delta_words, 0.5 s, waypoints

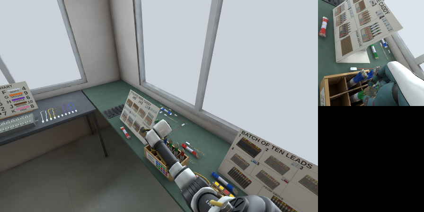R 6 640 619, 1 100 2, 2 -2 100, 10, tips 15 29 124, 16 64 126, 7 45 63, -10 43 57, -21 39 53. Base. Head -40 32. Camera 1574, 0 53 85, 100 0 0

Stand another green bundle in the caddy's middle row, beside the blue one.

R right 0 open 9t500494500i500506500m500499506r500499504l501499502 B500500500 E501500
